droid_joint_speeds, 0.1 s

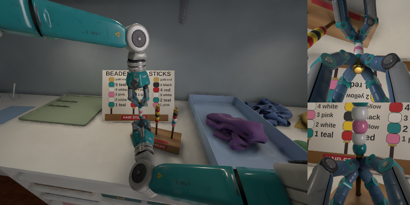R joints 36 -5 -80 50 -66 -65 -106, 509 55 101, 99 17 0, 12 -70 -70, 3, tips 0 -8 121, 9 0 122, 0 9 122, -9 0 122. L joints 79 21 -78 66 -97 81 -162, 518 55 197, 0 0 -100, -74 67 -1, 11, tips 0 12 123, 13 0 122, 0 -13 122, -12 0 123. Torso joints 562. Base. Head 0 30. Camera 167 0 401, 87 0 -50, 0 -100 0

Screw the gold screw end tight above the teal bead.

[0.00, 0.00, 0.00, 0.00, 0.00, 0.00, 0.00, 1.00, 0.000, 0.000, 0.000, 0.000, 0.000, 0.000, 0.000, 0.000, 0.000, 0.000, 0.000, 0.000, -0.01, -0.01, 0.03, 0.00, -0.03, 0.03, 1.48, 0.89, 0.000, 0.014, 0.002, 0.024, 0.000, 0.002, 0.000, -0.022, 0.002, -0.023, 0.000, 0.003, 0.000, 0.000, 0.000, 0.00, 0.00, 0.00]
